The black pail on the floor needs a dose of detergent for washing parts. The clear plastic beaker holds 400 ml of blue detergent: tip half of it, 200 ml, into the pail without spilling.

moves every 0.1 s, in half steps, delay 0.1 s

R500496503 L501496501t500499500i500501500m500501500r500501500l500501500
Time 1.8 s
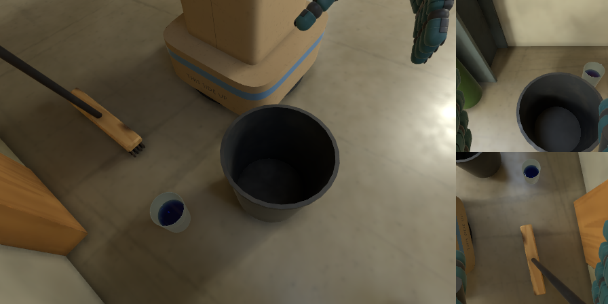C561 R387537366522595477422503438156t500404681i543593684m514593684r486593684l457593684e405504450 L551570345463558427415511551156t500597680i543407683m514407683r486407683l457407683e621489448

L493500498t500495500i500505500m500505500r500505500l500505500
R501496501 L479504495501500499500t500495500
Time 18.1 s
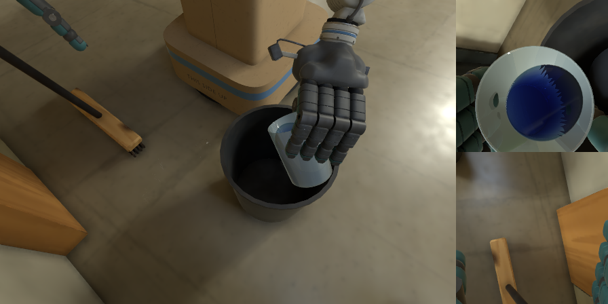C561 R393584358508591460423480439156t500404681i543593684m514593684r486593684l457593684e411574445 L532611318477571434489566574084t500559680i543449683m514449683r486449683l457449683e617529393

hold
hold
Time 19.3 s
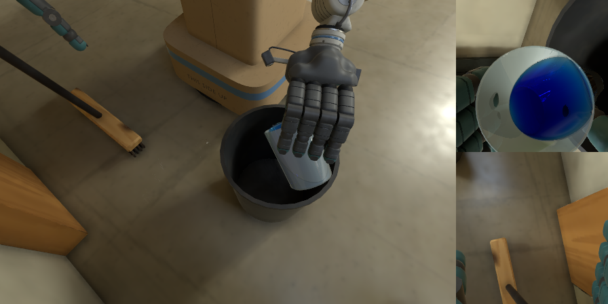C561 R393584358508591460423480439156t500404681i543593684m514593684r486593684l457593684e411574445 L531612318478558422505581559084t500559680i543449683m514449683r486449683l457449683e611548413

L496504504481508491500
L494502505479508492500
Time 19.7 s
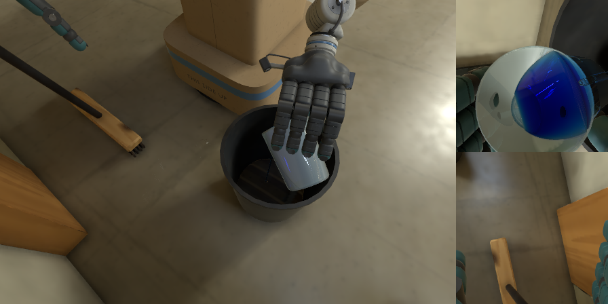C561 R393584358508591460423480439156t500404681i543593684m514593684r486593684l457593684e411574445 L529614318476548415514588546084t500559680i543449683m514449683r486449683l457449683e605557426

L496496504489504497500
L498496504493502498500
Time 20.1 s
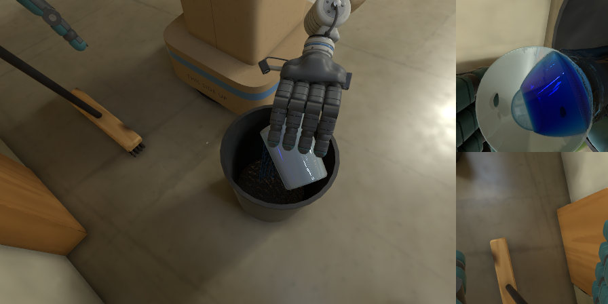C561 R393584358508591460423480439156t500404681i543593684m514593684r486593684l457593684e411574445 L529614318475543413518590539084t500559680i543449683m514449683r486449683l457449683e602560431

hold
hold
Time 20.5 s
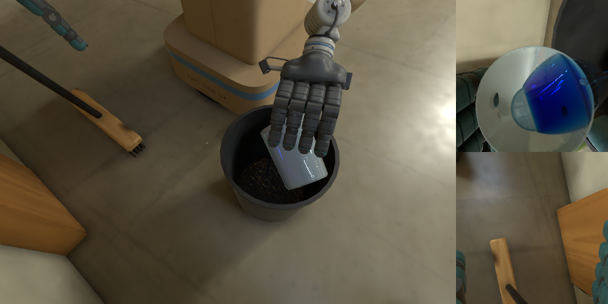C561 R393584358508591460423480439156t500404681i543593684m514593684r486593684l457593684e411574444 L529614318475543413518590540084t500559680i543449683m514449683r486449683l457449683e602559431

hold
hold
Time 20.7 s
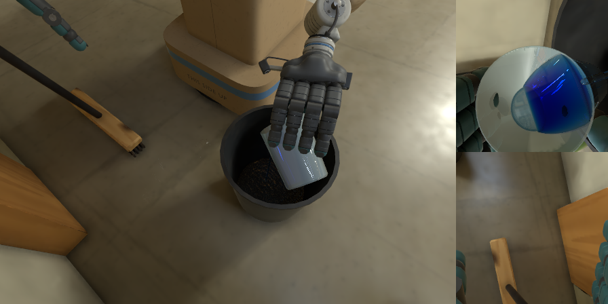C561 R393584358508591460423480439156t500404681i543593684m514593684r486593684l457593684e411574445 L529614318475543413518590540084t500559680i543449683m514449683r486449683l457449683e602559431

hold
hold
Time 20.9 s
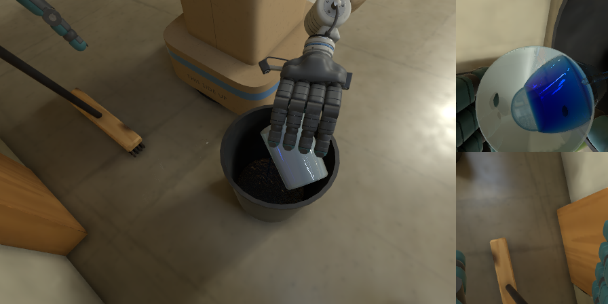C561 R393584358508591460423480439156t500404681i543593684m514593684r486593684l457593684e411574445 L529614318475543413518590540084t500559680i543449683m514449683r486449683l457449683e602559431

hold
hold
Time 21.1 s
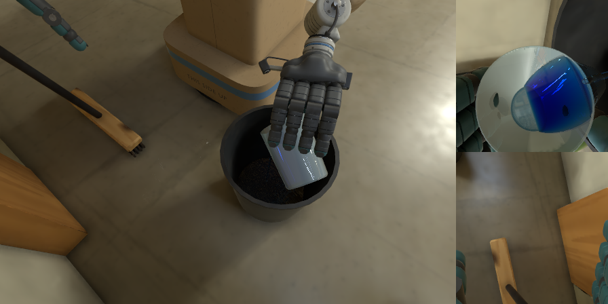C561 R393584358508591460423480439156t500404681i543593684m514593684r486593684l457593684e411574445 L529614318475543413518590540084t500559680i543449683m514449683r486449683l457449683e602559431

L500494500501500501500
L501494499507498505500
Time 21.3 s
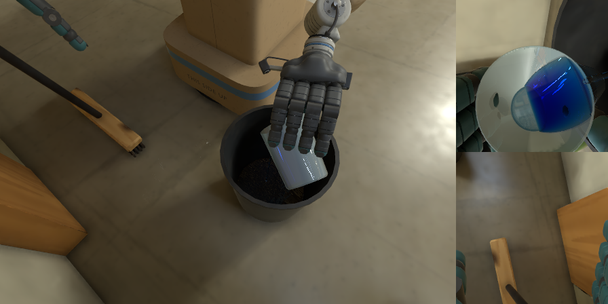C561 R393584358508591460423480439156t500404681i543593684m514593684r486593684l457593684e411574445 L529614318475543413517590540084t500559680i543449683m514449683r486449683l457449683e602559431

L506492497514494506500
L507490499518490508500
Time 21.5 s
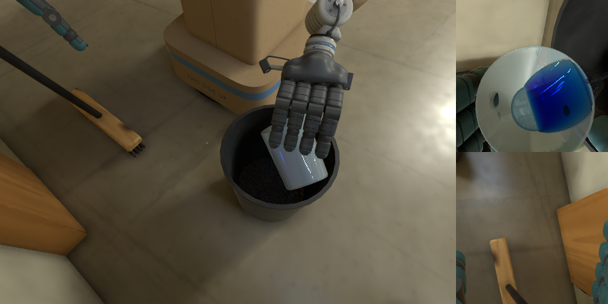C561 R393584358508591460423480439156t500404681i543593684m514593684r486593684l457593684e411574445 L529614318476546415515589543084t500559680i543449683m514449683r486449683l457449683e603558429

L507486499524490511500
L509482498526488514500
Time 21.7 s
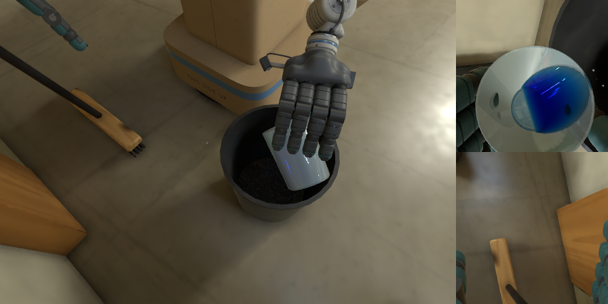C561 R393584358508591460423480439156t500404681i543593684m514593684r486593684l457593684e411574445 L530614318477552418510585551084t500559680i543449683m514449683r486449683l457449683e606556425

L509482498526488514500
L508484500526488514500
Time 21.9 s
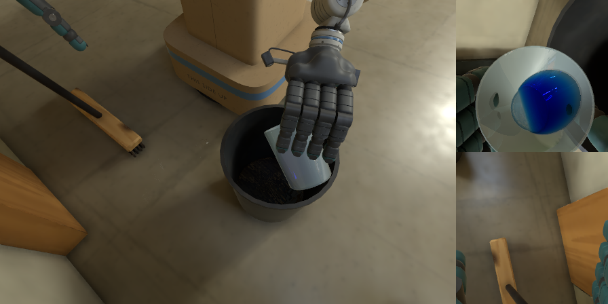C561 R393584358508591460423480439156t500404681i543593684m514593684r486593684l457593684e411574445 L531612318478559422503580560084t500559680i543449683m514449683r486449683l457449683e610550416

L508486500525490512500
L507488502519490509500
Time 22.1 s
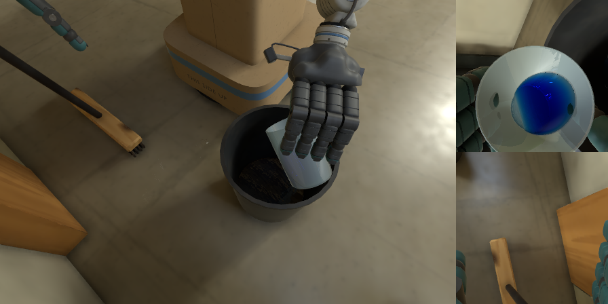C561 R393584358508591460423480439156t500404681i543593684m514593684r486593684l457593684e411574445 L532611318478566428496573568084t500559680i543449683m514449683r486449683l457449683e614542406

L504490502512492508500
L503490503508496506500
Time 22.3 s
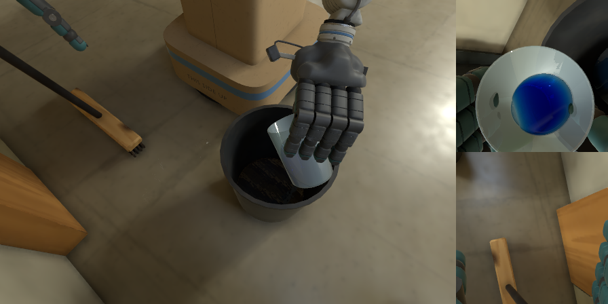C561 R393584358508591460423480439156t500404681i543593684m514593684r486593684l457593684e411574445 L532611318478570432491568573084t500559680i543449683m514449683r486449683l457449683e616534398

hold
hold
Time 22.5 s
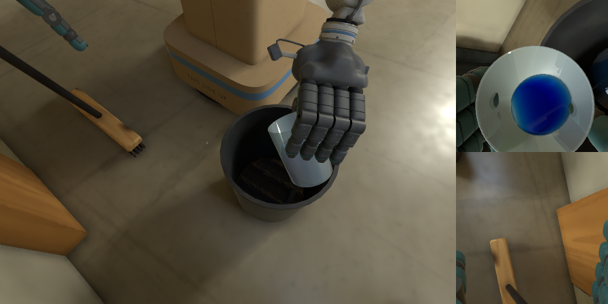C561 R393584358508591460423480439156t500404681i543593684m514593684r486593684l457593684e411574445 L532610318477571434489566574084t500559680i543449683m514449683r486449683l457449683e617530394

L501494501
hold
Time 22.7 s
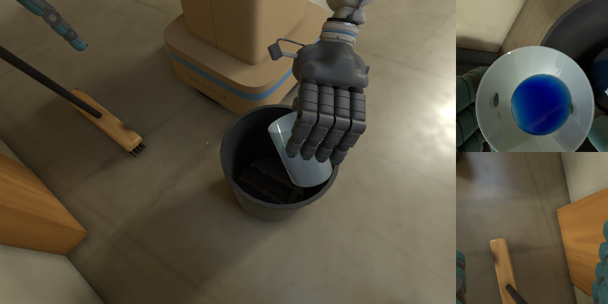C561 R393584358508591460423480439156t500404681i543593684m514593684r486593684l457593684e411574445 L532611318477571434489566574084t500559680i543449683m514449683r486449683l457449683e617529393

L500494500500500500500
L487492498503498503500
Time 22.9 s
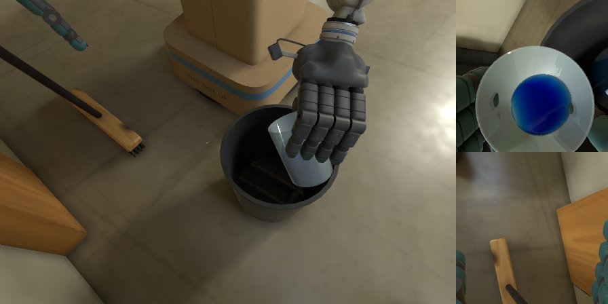C561 R393584358508591460423480439156t500404681i543593684m514593684r486593684l457593684e411574445 L532610318477571434489566574084t500559680i543449683m514449683r486449683l457449683e617529393

L469490496507496505500
L449486492514492509500
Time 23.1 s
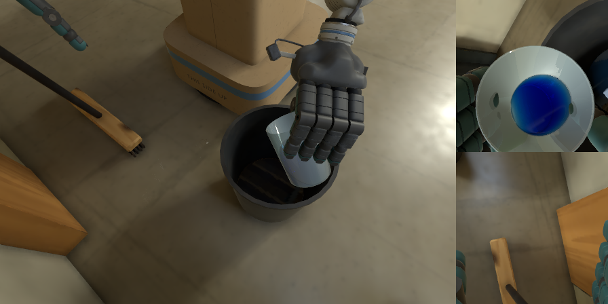C561 R393584358508591460423480439156t500404681i543593684m514593684r486593684l457593684e411574445 L530610317477572435488564575084t500559680i543449683m514449683r486449683l457449683e616530393

L434486490518490514500
L424486488520488517500
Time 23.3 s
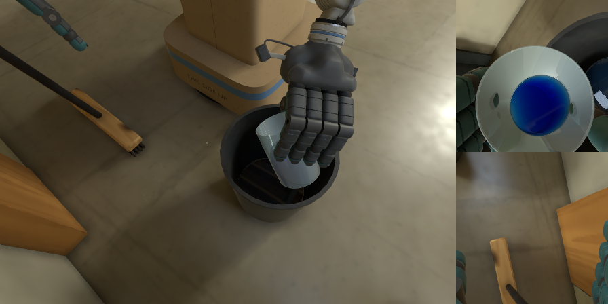C561 R393584358508591460423480439156t500404681i543593684m514593684r486593684l457593684e411574445 L524609316476575438482559579084t500559680i543449683m514449683r486449683l457449683e614534390

L420488489523486519500
L420488492525484521500
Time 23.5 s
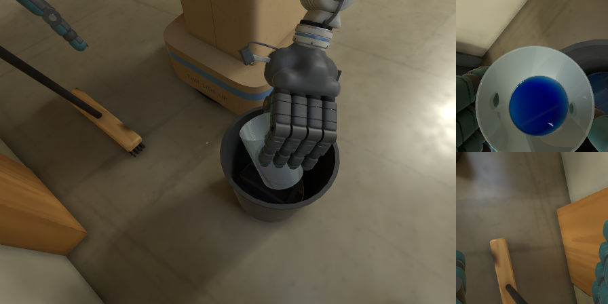C561 R393584358508591460423480439156t500404681i543593684m514593684r486593684l457593684e411574445 L516609315474578443475551582084t500559680i543449683m514449683r486449683l457449683e609541387

L422490495523484522500
L425494495523484522500
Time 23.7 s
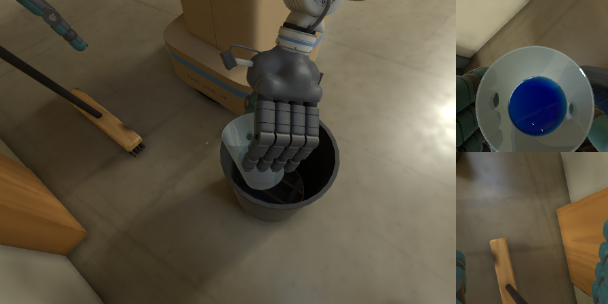C561 R393584358508591460423480439156t500404681i543593684m514593684r486593684l457593684e411574445 L507608314471581449466541585084t500559680i543449683m514449683r486449683l457449683e603548383

L427496494520482522500
L428498492520482522500
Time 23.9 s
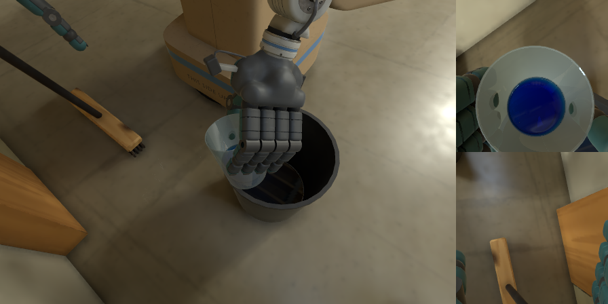C561 R393584358508591460423480439156t500404681i543593684m514593684r486593684l457593684e412574445 L499609314468583454458531585084t500559680i543449683m514449683r486449683l457449683e597555381

L427502494519482524500
L425506492517480525500
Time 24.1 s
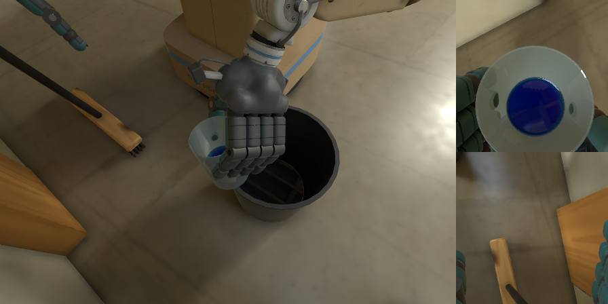C561 R393584358508591460423480439156t500404681i543593684m514593684r486593684l457593684e412574445 L491609313464584458450520584084t500559680i543449683m514449683r486449683l457449683e590562380

L420512492516478523500
L414520486512478519500
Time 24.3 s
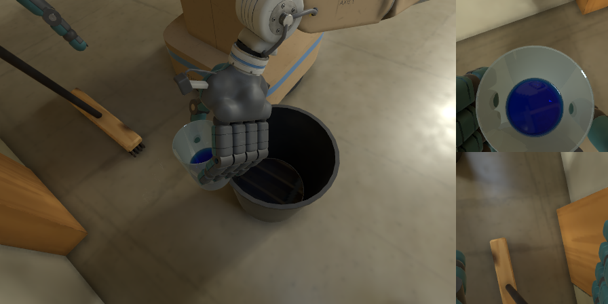C561 R393584358508591460423480439156t500404681i543593684m514593684r486593684l457593684e412574445 L483611312460583461441509581084t500559680i543449683m514449683r486449683l457449683e582568380

L409532483508478515500
L414548483502480509500
